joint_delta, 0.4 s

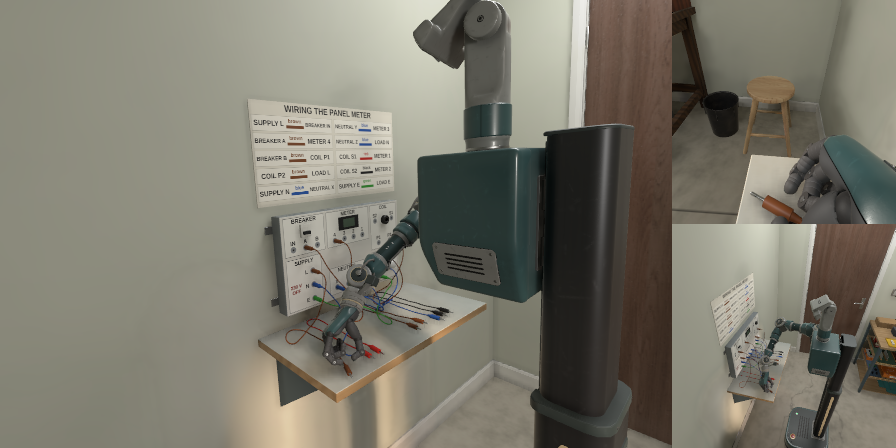R joints 79 27 -120 99 -52 26 151, 345 88 17, -50 14 -85, 25 97 0, 11, tips 17 28 107, 17 66 108, 6 44 74, -10 40 66, -22 40 59. Torso joints 721. Base. Camera -235 580 474, 76 -63 -15, -64 -76 -6

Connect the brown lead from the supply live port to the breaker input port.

R473488502474500496481499t500501500i500498500m500500501r500500500l500500499 B500500500
